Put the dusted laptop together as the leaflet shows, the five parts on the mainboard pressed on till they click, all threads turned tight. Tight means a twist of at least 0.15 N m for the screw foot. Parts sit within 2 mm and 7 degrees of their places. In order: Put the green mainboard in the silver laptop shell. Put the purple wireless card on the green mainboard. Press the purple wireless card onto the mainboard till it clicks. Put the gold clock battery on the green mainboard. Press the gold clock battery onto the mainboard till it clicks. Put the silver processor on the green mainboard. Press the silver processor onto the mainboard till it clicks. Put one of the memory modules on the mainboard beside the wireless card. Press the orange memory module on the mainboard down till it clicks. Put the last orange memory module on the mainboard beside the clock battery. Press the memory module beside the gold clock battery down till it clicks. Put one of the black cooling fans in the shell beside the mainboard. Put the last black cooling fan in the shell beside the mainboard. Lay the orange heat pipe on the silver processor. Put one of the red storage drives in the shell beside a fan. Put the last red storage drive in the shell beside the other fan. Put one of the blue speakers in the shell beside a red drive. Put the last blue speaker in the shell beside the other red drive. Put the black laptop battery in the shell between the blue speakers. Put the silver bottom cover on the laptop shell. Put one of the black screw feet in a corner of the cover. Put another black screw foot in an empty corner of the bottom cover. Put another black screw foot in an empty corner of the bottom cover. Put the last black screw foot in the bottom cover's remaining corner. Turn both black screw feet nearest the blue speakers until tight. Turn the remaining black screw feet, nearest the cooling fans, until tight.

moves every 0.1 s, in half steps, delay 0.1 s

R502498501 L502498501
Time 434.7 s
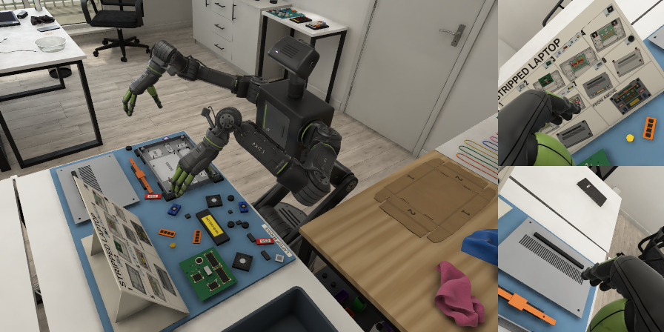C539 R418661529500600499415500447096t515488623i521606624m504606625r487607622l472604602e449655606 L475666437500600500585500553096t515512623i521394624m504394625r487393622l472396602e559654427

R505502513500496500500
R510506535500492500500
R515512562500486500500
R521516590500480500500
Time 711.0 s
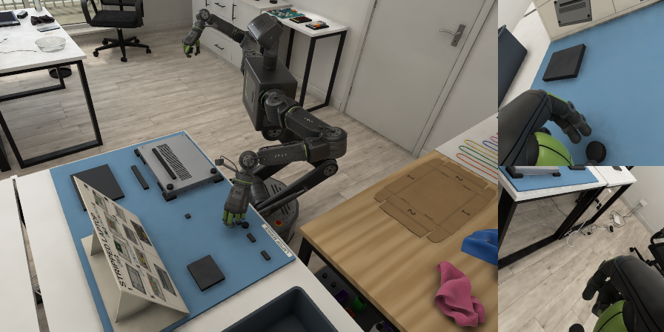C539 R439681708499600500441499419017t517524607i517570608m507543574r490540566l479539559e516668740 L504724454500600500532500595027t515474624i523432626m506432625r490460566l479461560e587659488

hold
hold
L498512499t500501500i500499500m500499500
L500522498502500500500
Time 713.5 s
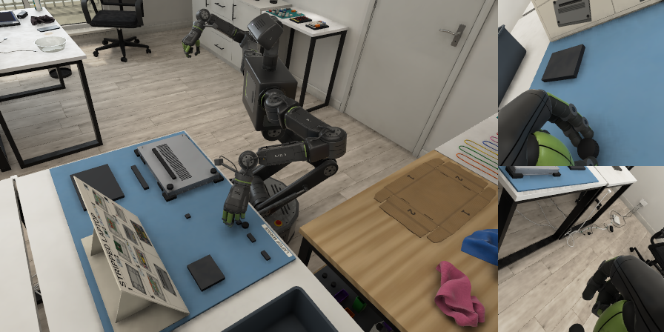C539 R439681708499600500441500419017t517524607i517570608m507543574r490540566l479539559e516668740 L504722454500600501532499595018t515470625i525437626m507437625r490460561l479460554e587658487

L478438520500504500500
L449450545500512500500r500499498l500499498
L423470567500518500500
L408488581502522500500
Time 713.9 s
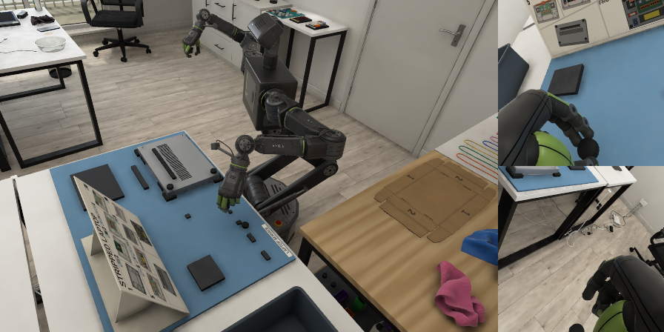C539 R439681708499600500441499419017t517524607i517570608m507543574r490540566l479539559e516668740 L497710461500600500538500593018t515470625i525437626m507437625r490460558l479460552e585660486

L404498588502526500500r499499499l500499499
L404500590500526500500
L404500590500524500500
L402500589500524500500r500498499
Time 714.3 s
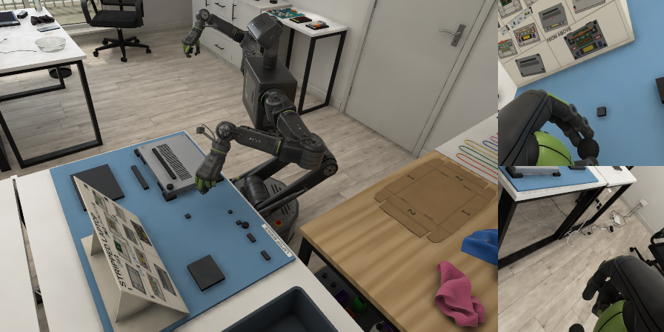C539 R439681708499600500441500419017t517524607i517570608m507543574r490540566l479539559e516668740 L474709483500600501556500583018t515470625i525437626m507437625r490459557l478458551e561666477

L402500589500526500500
L402500591500526502500
L404500590500524502500e375520511
L404500590500524500500e379514518
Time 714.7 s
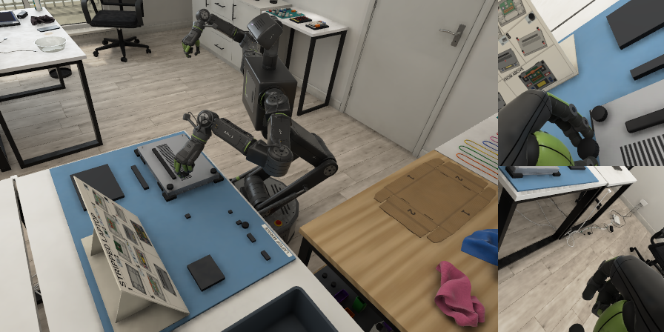C539 R439681708499600500441500419017t517524607i517570608m507543574r490540566l479539559e516668740 L456709500500600501569500572018t515470625i525437626m507437625r490457556l478458551e541672475

L404500588500526500500
L404500588500526500500
L404500590500524502500
L406500590500524502500
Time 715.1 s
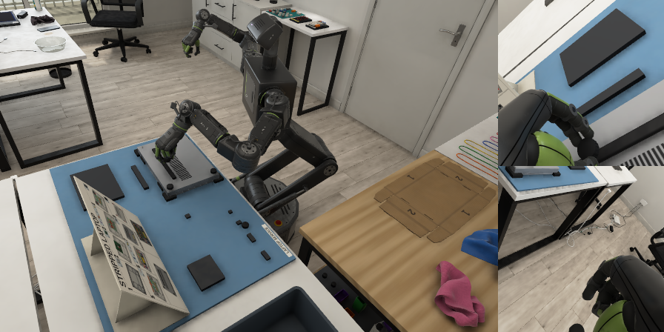C539 R439682708499600500441500419017t517524607i517570608m507543574r490540566l479539559e516668740 L435709520500600500581500558018t515470625i525437626m507437625r490457556l478458551e515675482

L406500588500526502500e407500559
L406498588500526502500e414496563
L411504584500524502500e421498568
L417516577502522501500e432502567
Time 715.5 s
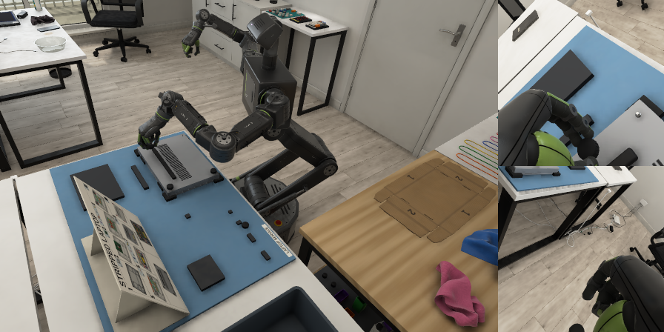C539 R439682709499600500441500419017t517524607i517570608m507543574r490540566l479539559e516668740 L415709540500600500591500542018t515470625i525437626m507437625r490457556l478458551e494676495

L438526558502516501500
L468534530500508502500
L490532509500504502500
hold
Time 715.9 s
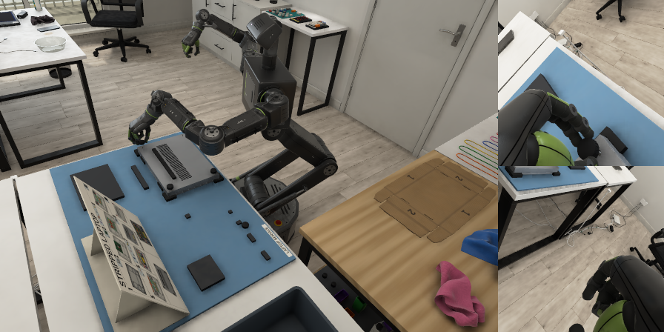C539 R439682709499600500441500419017t517524607i517570608m507543574r490540566l479539559e516668740 L403715551501600500595499532018t515470625i525437626m507437625r490457556l478458551e483677506

hold
hold
hold
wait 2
L503498497
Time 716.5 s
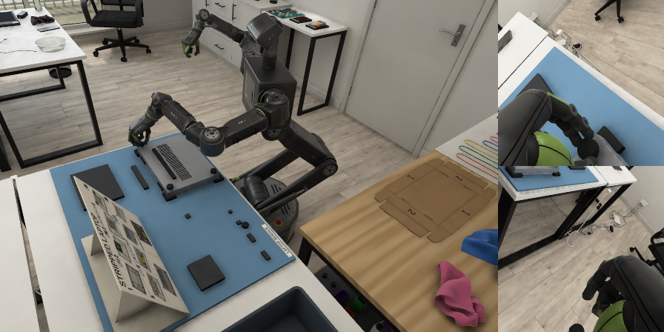C539 R439682708499600500441500419017t517524607i517570608m507543574r490540566l479539559e516668740 L403716551500600501595500532018t515470625i525437626m507437625r490457556l478458551e483678506

L505498497
L503498497
hold
hold
L501502498498500500500
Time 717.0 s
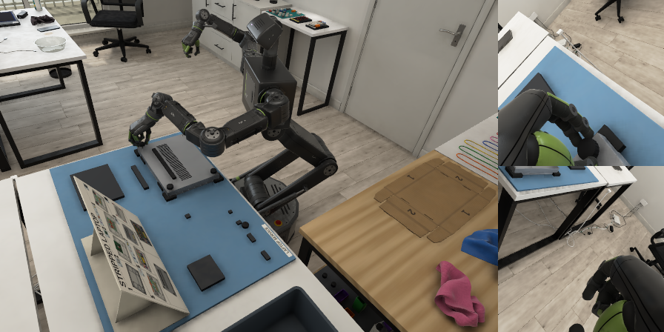C539 R439682708499600500441500419017t517524607i517570608m507543574r490540566l479539559e516668740 L404716551500600501595500532018t515470625i525437626m507437625r490457556l478458551e484679506

L501504498
L501504498
hold
hold
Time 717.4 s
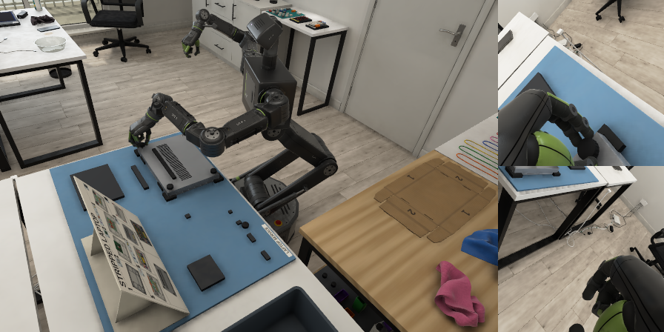C539 R439682708499600500441500419017t517524607i517570608m507543574r490540566l479539559e516668740 L404717551500600500595500532018t515470625i525437626m507437625r490457556l478458551e484679506

L502498500
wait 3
L502498500
hold
hold
L502502500
L501508498
L501510498
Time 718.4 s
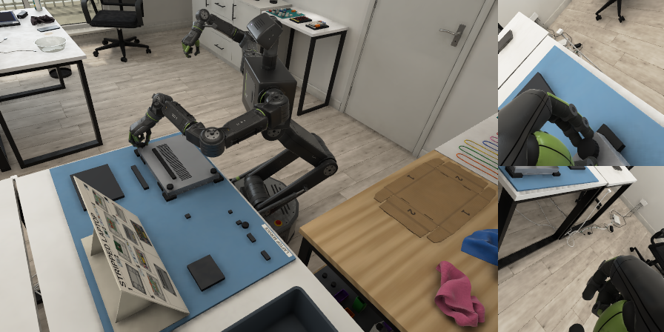C539 R439682708499600500441500419017t517524607i517570608m507543574r490540566l479539559e516668740 L404717551500600500595500532018t515470625i525437626m507437625r490457556l478458551e484679506

L501510498
hold
hold
hold
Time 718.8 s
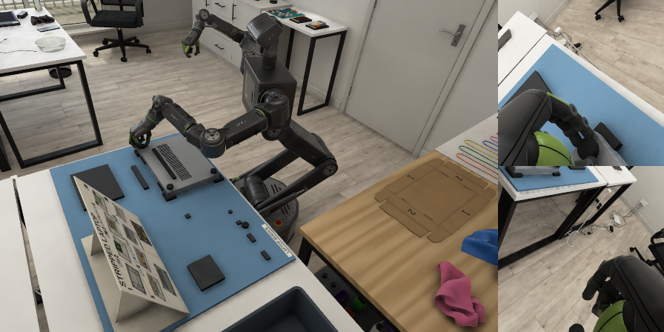C539 R439682708499600500441500419017t517524607i517570608m507543574r490540566l479539559e516668740 L404719551500600500595500532019t516471625i524436626m507437625r490457556l478458551e484680506

Lt502489497i498507498m500505498
Lt501496499i499502499m500502499
Lt500501500i500499500m500499500
Lt500503500i500497500m500497500
Lt500505500i500495500m500495500
hold
Lt500502500i500496500r500501502l500501501
Lt500499500i500499500r500503503l500502505
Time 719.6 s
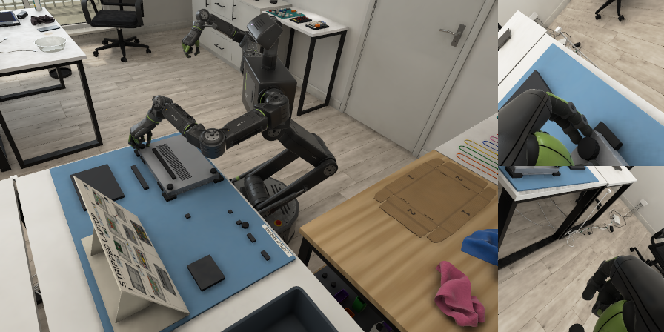C539 R439682708499600500441500419017t517524607i517570608m507543574r490540566l479539559e516668740 L404720551500600500595500532028t516475625i524432626m507433625r490457556l478458551e484680506

L502494500i500501500r500501505l500501504
L503474497t499499500i499502499r500501503l501502504
L510454489r500500502l501501504
L535450463500494500500r500499504l501501504
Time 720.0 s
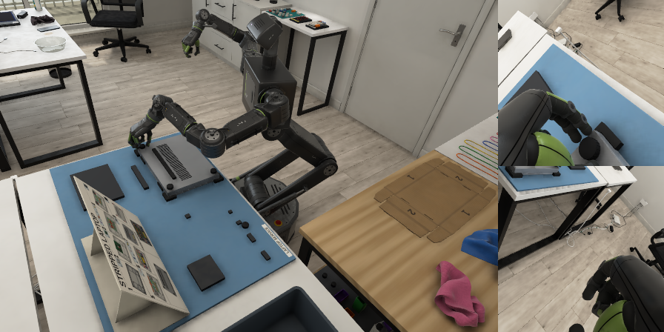C539 R439682708499600500441500419017t517524607i517570608m507543574r490540566l479539559e516668740 L404718551500600500595500532028t516475625i524432626m507432625r490459560l478460555e484679506

L561458436500488500500r500500504l500499503
L581474415500486500500r500500503l500500502e570486430
L591492405500484500500
L594500402502484500500r500501501
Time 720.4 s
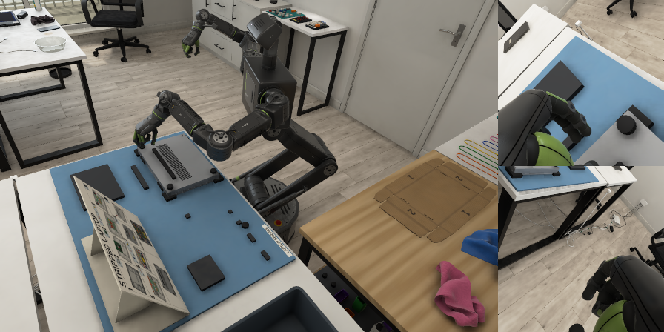C539 R439682708499600500441500419017t517524607i517570608m507543574r490540566l479539559e516668740 L417709536499600499592501540028t515475625i523432625m507432625r490459565l478461559e499676491

L594500402501484498500
L594498402500484498500r500501501
L593500404500482498500r500500501
L595500406500482498500e621476464
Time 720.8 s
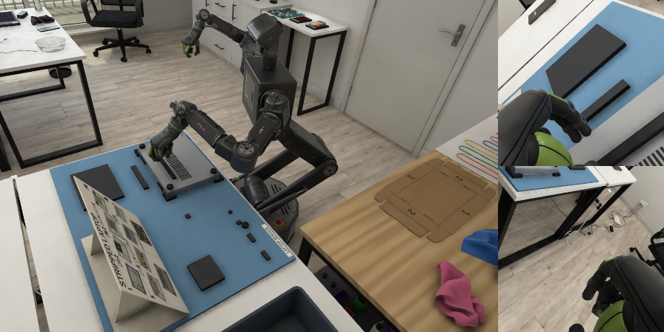C539 R439682708499600500441499419017t517524607i517570608m507543574r490540566l479539559e516668740 L435709517499600500587500550028t515475625i523432625m507432625r490460565l478461560e516676481

L597500407500484500500
L601498413500484500500
L606500416500484498500
L606498418500484500500
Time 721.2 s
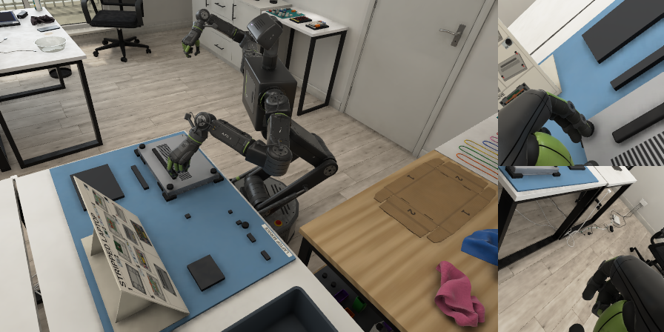C539 R439682708499600500441499419017t517524607i517570608m507543574r490540566l479539559e516668740 L456709497499600500580501560028t515475625i523432625m507432625r490460566l478461560e544671475

L607498422502484500500
L609498423500484498500
L610500425500484498500
L610500425500484500500
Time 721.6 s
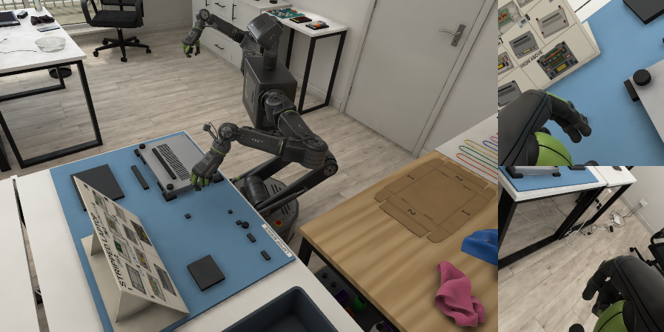C539 R439681708499600500441499419017t517524607i517570608m507543574r490540566l479539559e516668740 L482709478500600500571500570028t515475625i523432625m507432625r490460566l478461560e579661483

L609500423500484500500e601476565
L609500423500484500500e587484566
L604506428500484500500e570486562
L583534442500488498500e550490546
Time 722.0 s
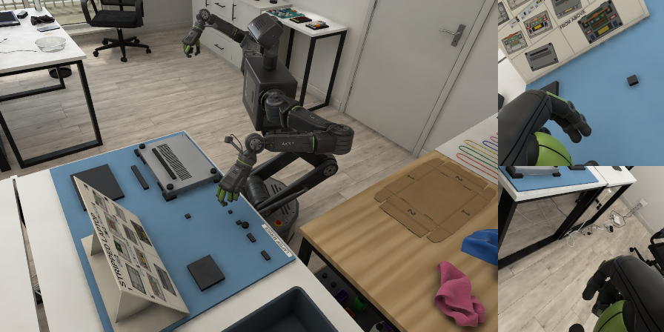C539 R439681708499600500441499419017t517524607i517570608m507543574r490540566l479539559e516668740 L503709463499600500563500577028t515475625i523432625m507432625r490460566l478461560e595657494

L558560460500492498500e524500525
L530564479
L510550491500498500500
L501528498
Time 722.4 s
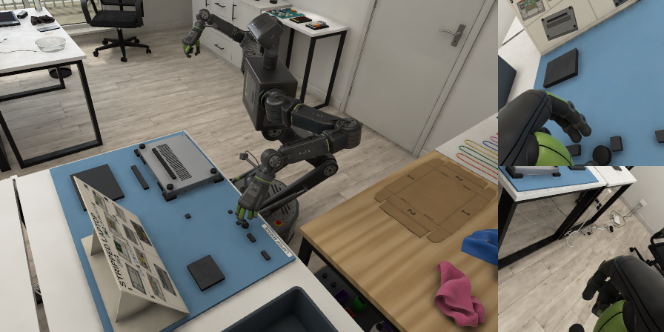C539 R439681708499600500441499419017t517524607i517570608m507543574r490540566l479539559e516668740 L517721454500600500558500581028t515475625i523432625m507432625r490460566l478461560e602657500

hold
hold
hold
hold
hold
